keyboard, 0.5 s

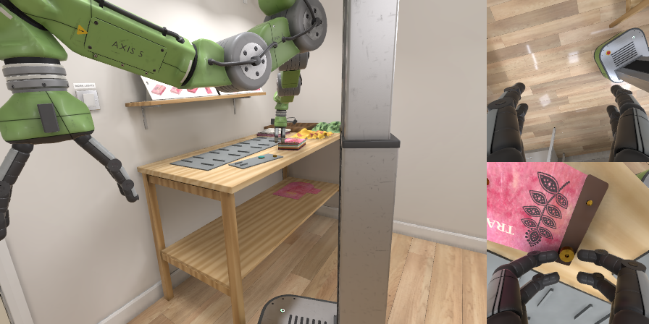R 180 284 1448, -10 99 1, -9 0 -100, 25, tips 18 -21 131, 18 21 130, -18 20 130, -18 -20 131. L -243 129 327, 0 100 0, 80 0 61, 126, tips 18 74 147, 18 -74 147, -18 -74 147, -18 74 147. Base. Camera 324, -2 25 97, 100 7 0

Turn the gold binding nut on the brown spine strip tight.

R> f1 x8 thumb 0 1 0 index 0 -6 0 middle 0 -9 0 ring 0 9 0
